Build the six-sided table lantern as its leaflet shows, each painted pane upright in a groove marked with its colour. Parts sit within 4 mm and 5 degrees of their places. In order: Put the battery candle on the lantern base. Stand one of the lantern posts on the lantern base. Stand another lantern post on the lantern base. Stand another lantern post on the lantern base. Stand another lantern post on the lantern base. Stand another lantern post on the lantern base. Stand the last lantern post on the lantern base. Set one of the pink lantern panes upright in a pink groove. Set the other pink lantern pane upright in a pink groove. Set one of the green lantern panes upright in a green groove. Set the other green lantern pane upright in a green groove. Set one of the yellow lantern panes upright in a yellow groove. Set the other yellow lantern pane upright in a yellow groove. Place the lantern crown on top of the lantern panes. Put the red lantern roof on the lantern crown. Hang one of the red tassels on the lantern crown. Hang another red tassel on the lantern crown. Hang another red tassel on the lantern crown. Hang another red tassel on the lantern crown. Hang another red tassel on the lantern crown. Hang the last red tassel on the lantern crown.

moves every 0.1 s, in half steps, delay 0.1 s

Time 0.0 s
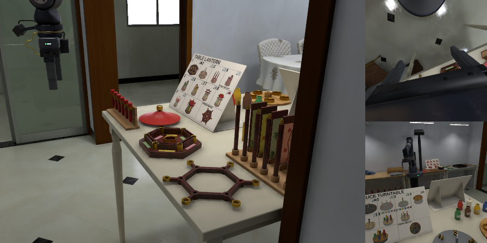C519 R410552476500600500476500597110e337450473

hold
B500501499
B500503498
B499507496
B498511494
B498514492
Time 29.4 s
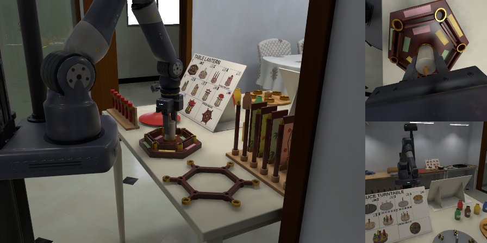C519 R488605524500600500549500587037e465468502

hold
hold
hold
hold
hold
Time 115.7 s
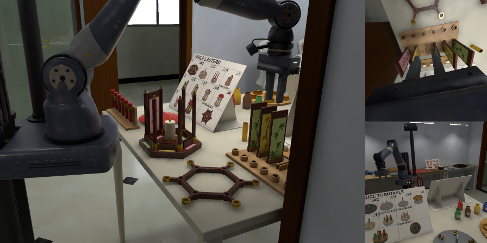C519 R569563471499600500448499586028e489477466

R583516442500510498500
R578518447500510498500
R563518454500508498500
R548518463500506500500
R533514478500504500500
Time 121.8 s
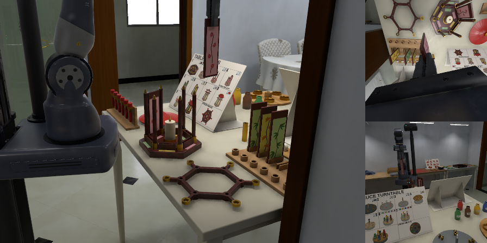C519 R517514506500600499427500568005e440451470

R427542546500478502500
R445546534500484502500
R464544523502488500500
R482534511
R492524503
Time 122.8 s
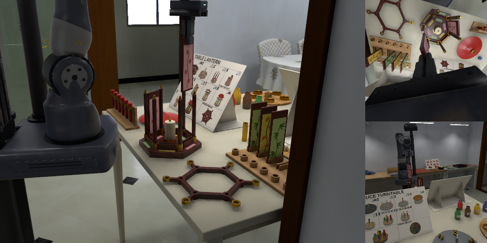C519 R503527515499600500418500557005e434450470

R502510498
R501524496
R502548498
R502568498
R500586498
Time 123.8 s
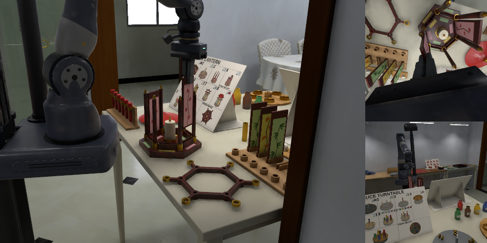C519 R504563514499600500418500557005e447453478

R500544498
R498526498
R498512498
hold
R500498498
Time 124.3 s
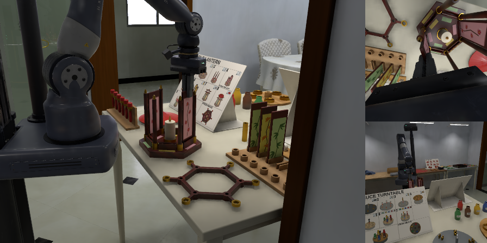C519 R504570514500600500418500557005e451455480

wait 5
R500500498
hold
hold
R500498498
hold
R499500496
R497502496
R498504498
R500504500
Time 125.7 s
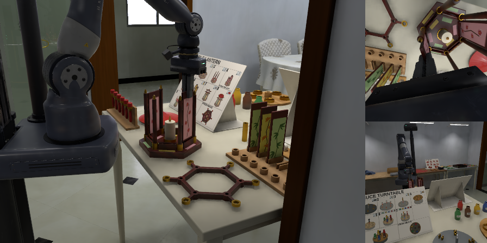C519 R503571514500600500418500557005e451455480

R500504498
R500504498
R500504498
R500506498
R500506498
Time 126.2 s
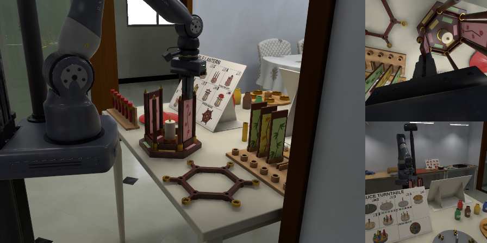C519 R504572514499600500418500557005e451455481

R500508498
R500508498
R500510498
R500510498
R500510498500500498500
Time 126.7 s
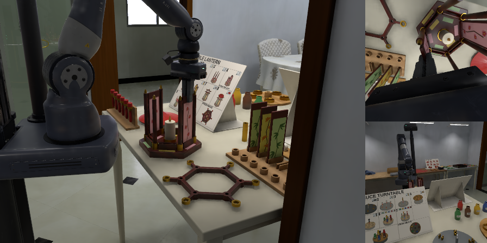C519 R504575514499600500418500557005e453456481

R500510498
R500508498
hold
hold
R500500498500500500517
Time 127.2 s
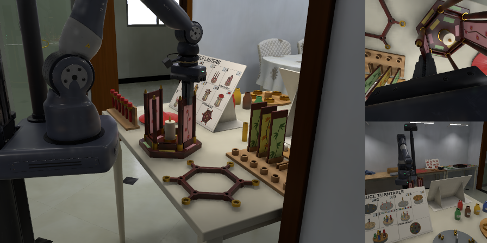C519 R504576514500600500418500557005e454457482

hold
hold
hold
hold
hold
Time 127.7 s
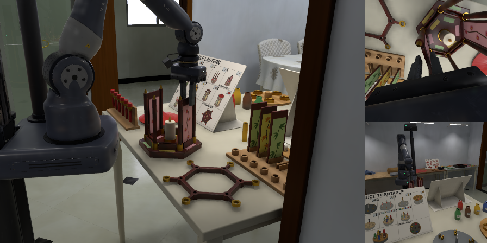C519 R504577514500600500418500557022e454457482

R500486498
R500474498
R500460498
R504454499500502500500
R524458498500508500500
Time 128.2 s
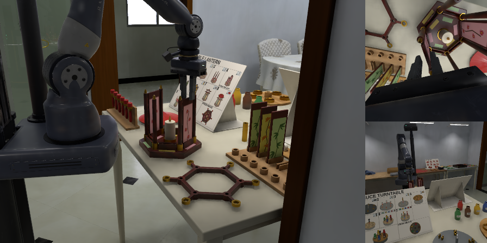C519 R504569514500600500418500557022e450455480

R548466497500512500503
R575478497500518500500
R593488495500522500500
R605496495500526500500
R605502495500526500503
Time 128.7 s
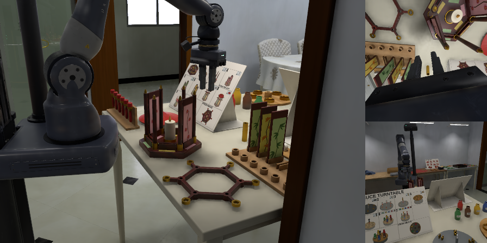C519 R525564514499600500430500571025e461459482

R605506495500526498500
R603508495500526498500
R601512496500526498500
R595514497500524498500
R581516497502520500500
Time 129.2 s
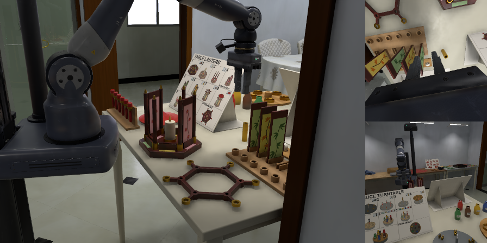C519 R551566513499600499447500585028e478470485

R562516497502516500500
R540512497500510498500
R522510498
R508504499500502498500
hold
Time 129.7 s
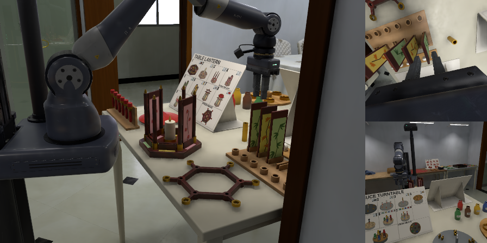C519 R564570513499600499457500590028e489481486

hold
hold
R498508498
R498518498
R497530496502500500500
R497538496
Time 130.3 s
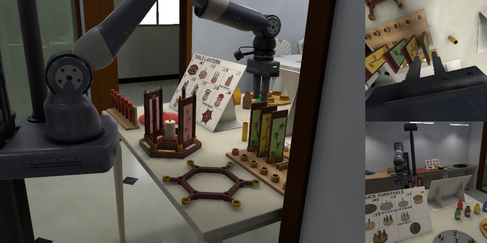C519 R564572513500600500457500590028e490482486

R497532496
R498520498
R498508498
hold
hold
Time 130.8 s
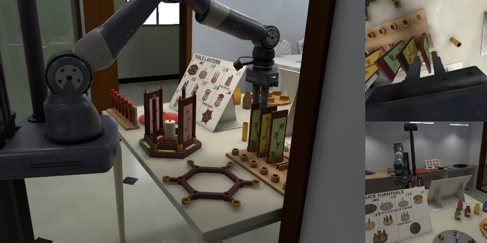C519 R564580513500600500457500590028e491484487

R500498498500498500472
hold
R498498498
hold
hold
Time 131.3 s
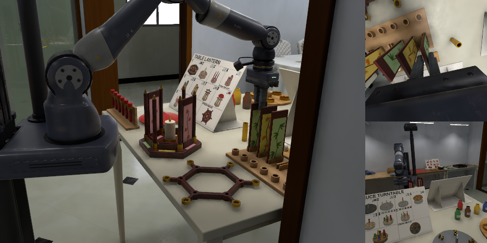C519 R564580513500600500456500590006e492484487

hold
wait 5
R498496498
hold
hold
hold
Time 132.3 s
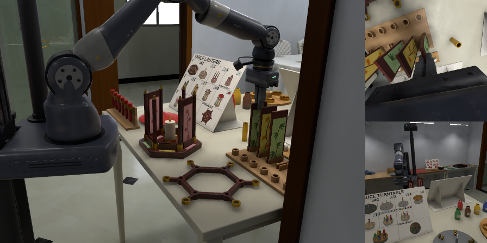C519 R564579513500600500456500590005e491484487

R498486498
R498472498
R496454499
R494440499500498500500
R482422499500492500500
R467410500500486500500
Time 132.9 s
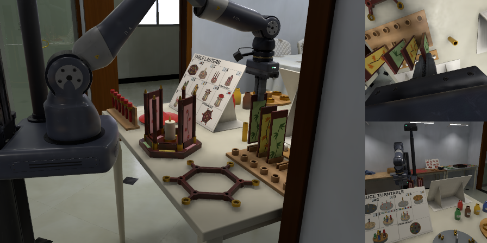C519 R563568513500600500455500589005e487478485

R449408499500478500500
R437416501500470502500
R427422503500466502500
R425434501500464500500
R423442502500464500500
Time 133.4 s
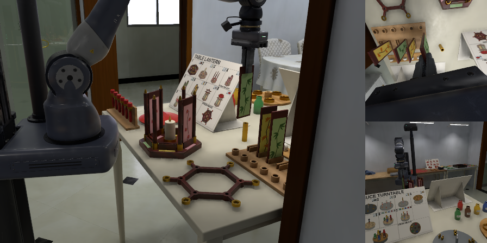C519 R547546513500600500434500575005e469463482

R423448502500464502500
R423454502500464502500
R423458502500464500500
R425464501500464500500
R423466502500462500500
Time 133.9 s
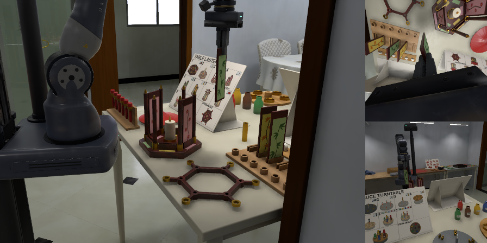C519 R527533514500600500412500548005e451454477

R423468502500464502500
R425472501500464502500
R425476501500464500500
R425476501500464500500
R425480501500464502500
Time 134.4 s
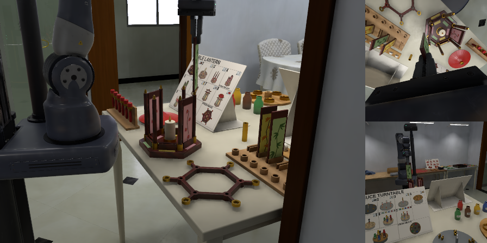C519 R506525515500600500401500514005e434450469

R425484501500464502500
R425486501500464500500
R425488501500464500500
R425496501500464502500
R427502501500464502500
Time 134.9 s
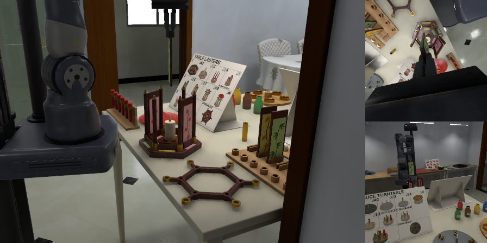C519 R487522516500600500401500483005e423449462

R437510501500470500500
R449518501500476500500
R470522501500484502500
R486518501
R496512499500498500500
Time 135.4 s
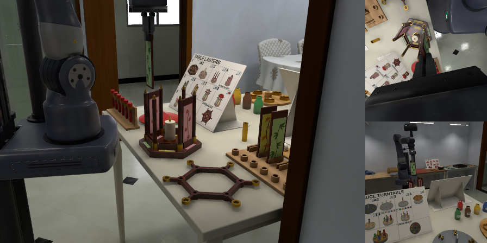C519 R472526517499600500409499458005e416450455

hold
hold
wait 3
R502500500
R504500499
hold
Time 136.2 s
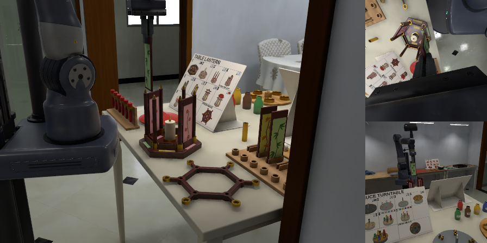C519 R472527517500600500409500458005e417450455

hold
R500500498
R500502498
R500510498
R500524500
R500548500
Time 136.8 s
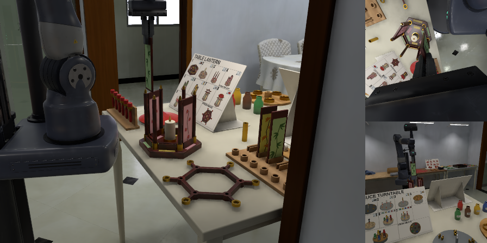C519 R472529517500600500409500458005e417450456

R500570500502500500500
R500586500
R502596500
R502598498
R500592498
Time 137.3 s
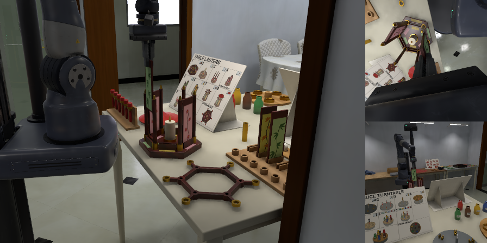C519 R472548517499600500409500458005e422449461

R500582498
R500564498
R500544498
R500526500
R500512498
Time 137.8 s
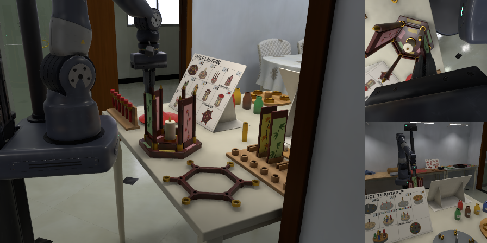C519 R472568517500600501409500458005e431450471

hold
hold
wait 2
R502500498
R502502498
hold
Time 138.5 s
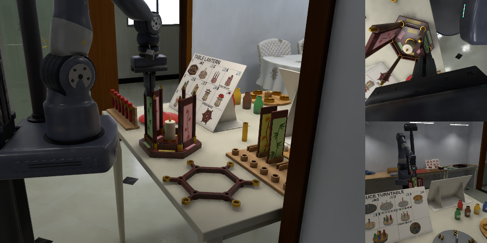C519 R472570517500600501409500458005e433450472

R500504498
R500506498
R500506498
R500504498
R500504498
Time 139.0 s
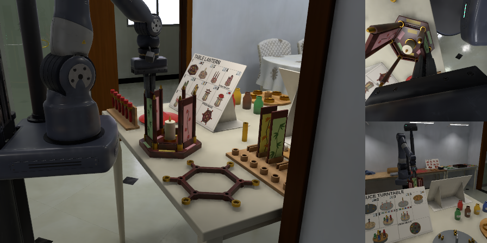C519 R472571516500600501409500458005e433450473

R500506498
R500508500
R500510500
R500510498
R502510498
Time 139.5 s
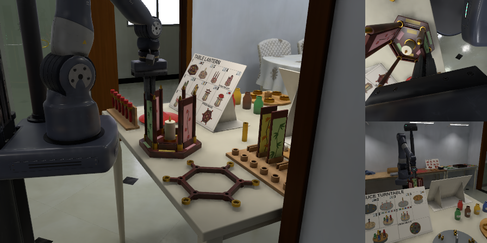C519 R472574517500600501409500458005e435451475

R502510498
R500510498
R500508498
hold
hold
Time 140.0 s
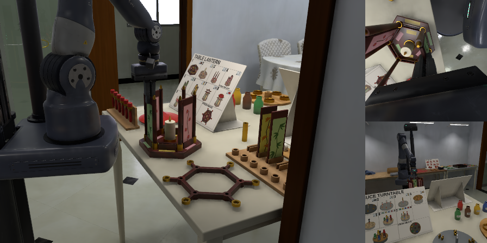C519 R472576516500600501409500458005e437451477

hold
R500498500500500500517
hold
hold
hold
hold
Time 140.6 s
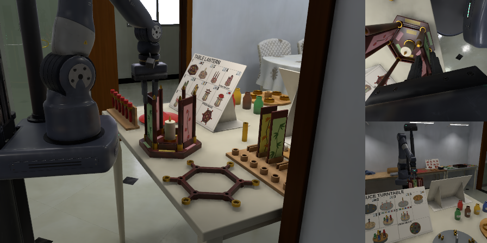C519 R472576517500600500409500458022e437451477

hold
hold
R500500498
hold
R500494498
R500482498
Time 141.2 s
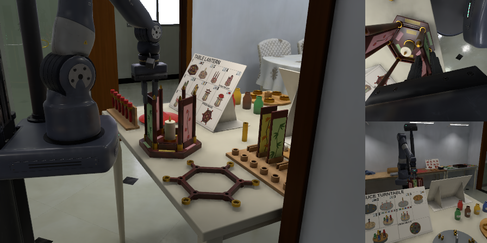C519 R472576517500600500409500458022e436451477

R502466498
R504452497
R515446495500506500500
R535450490500516500500
R554460484500524500500
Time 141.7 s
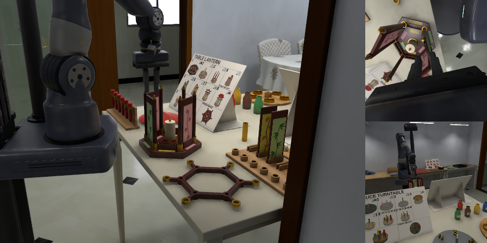C519 R474565516500600501408500461022e431450471

R571472479500530500500
R579482477498534500503
R581488477498536500500
R581492477500536500500
R583496475500536500500
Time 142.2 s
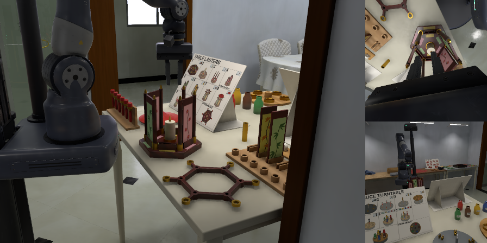C519 R494559511499600500400499490025e436451472

R581500477500536498500
R579504477500536498500
R579504477500534500500
R581504477500534500503
R581506477500536498500
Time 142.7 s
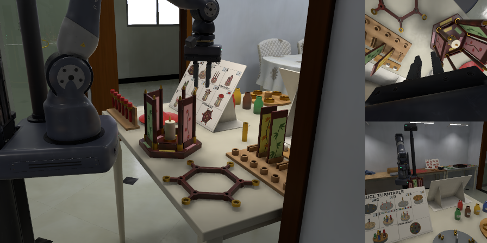C519 R519559504499600501404499527028e454455476

R581508477498536498500
R581510477500536498500
R581510477500536500500
R579510477500534500500
R579512477500534498500
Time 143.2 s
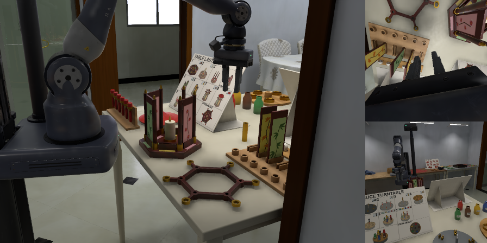C519 R540562499499600500417499555028e467461477

R581512477500536498500
R581514475500536498500
R579516477500536498500
R577516478500534500500
R570516481500530500500
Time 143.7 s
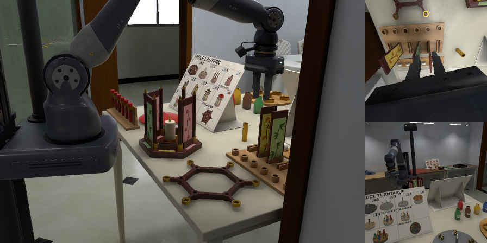C519 R564567493499600500442500581028e487476476

R558516483500526498500
R540512487500520498500
R525510491500512498500
R511506496
R504502497500502500500
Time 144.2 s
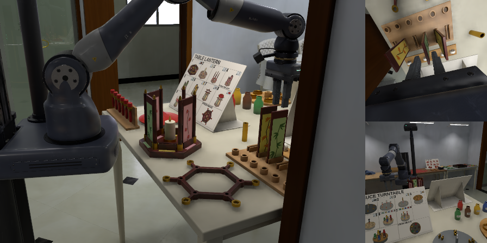C519 R575570490500600500456500590028e495485476

hold
R498498498
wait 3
R496498501
hold
hold
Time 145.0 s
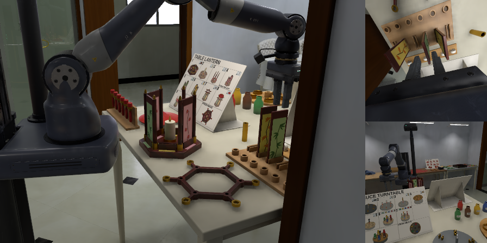C519 R574570490500600500456500590028e495485476

R498498498
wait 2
R498508498
R498518498
R500530498
R502536500
R500532500
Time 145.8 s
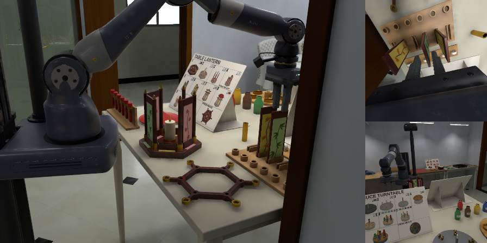C519 R574574490500600500456500590028e496486476

R498520498
R498508498
hold
hold
R498498498502500500472
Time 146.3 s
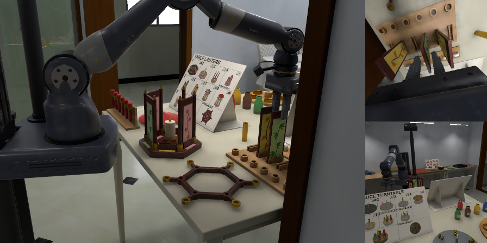C519 R575580490500600500456500590028e498488476

hold
hold
hold
hold
hold
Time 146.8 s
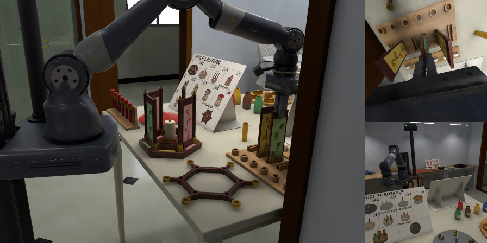C519 R575580490500600501456499590005e498488476

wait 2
R498486500
R498472498
R498454498
R498440498
R498420498
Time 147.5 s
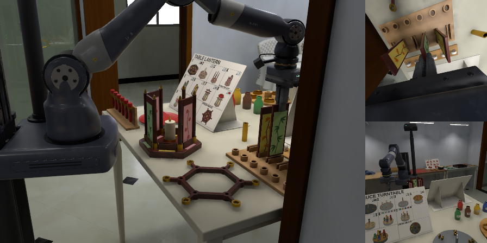C519 R575571490500600501456499590005e495485475

R498404498
R498396498
R496396499
R491404504500496500500
R481414509500490500500
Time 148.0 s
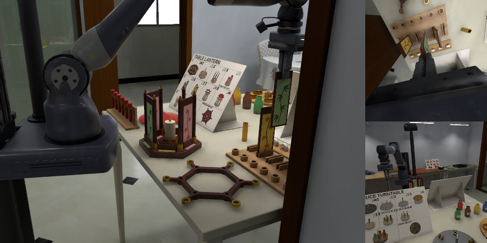C519 R574544490500600501455499589005e491479475

R467426518498478500500
R452436527500470500500
R443452533500466500500
R441464531500464500500
R443474533500464500500
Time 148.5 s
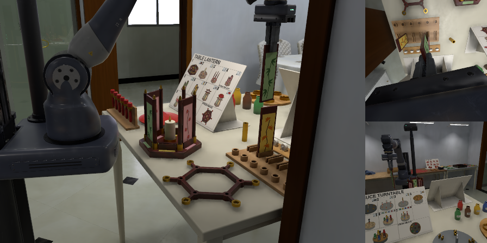C519 R563529497500600500435500576005e482471476

R443478533500464500500
R441482533500464500500
R441484533500464500500
R441488533500464500500
R443490533502464502500
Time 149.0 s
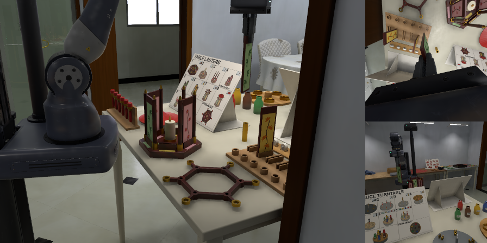C519 R546524507501600500411501546005e466461478

R443492531502464502500
R443494531500464500500
R441496533500464500500
R441496533500464500500
R443498531500464500500
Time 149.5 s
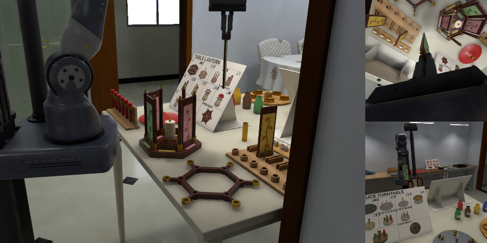C519 R532523516500600501401500517005e457457478

R443500533500464500500
R443502533500464500500
R443502533500464500500
R443504533502464500500
R443506533502464500500
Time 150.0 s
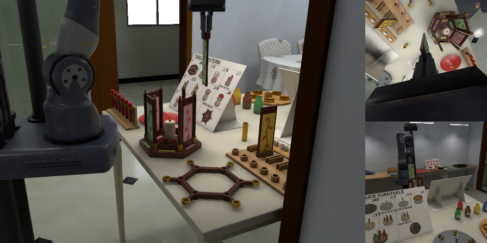C519 R517524525501600500402501482005e447454478

R448506528500468500500
R457508522500472500500
R470510516500480502500
R481508509500488502500
hold
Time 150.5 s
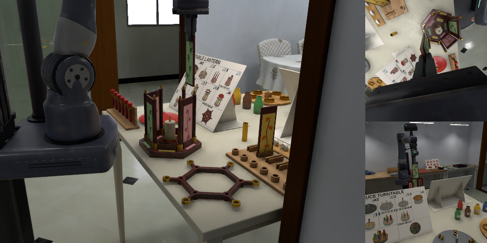C519 R505527532500600500409500458005e441452478

hold
hold
hold
R500500498
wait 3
R502510498
R502524500
